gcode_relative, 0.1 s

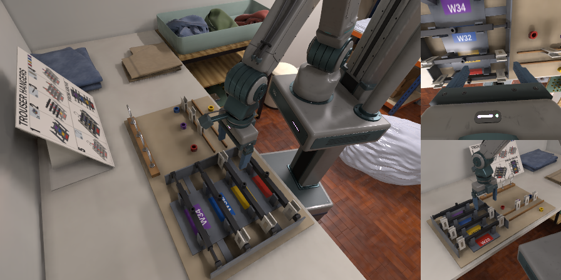R 446 251 154, 1 -3 -100, 29 -96 3, 101. Base. Camera 602 630 647, -16 -64 -75, -98 20 4

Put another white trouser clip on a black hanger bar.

G91 G1 X6.0 Y-26.5 Z0.7 A0.1 B0.0 C0.0 S70.4
